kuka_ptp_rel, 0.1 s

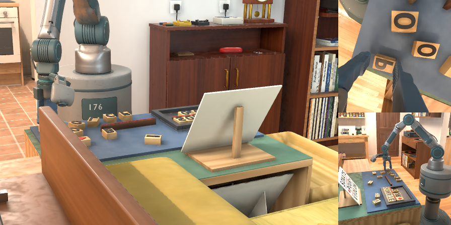R joints 25 40 105 0 34 47, 516 -231 35, 0 0 -100, 95 30 0, 58. Torso joints 65. Base. Camera 2029 -358 515, -91 32 -28, 33 94 2

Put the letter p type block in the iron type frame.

PTP_REL {A1 0.00, A2 0.13, A3 -0.03, A4 0.00, A5 -0.09, A6 0.00}
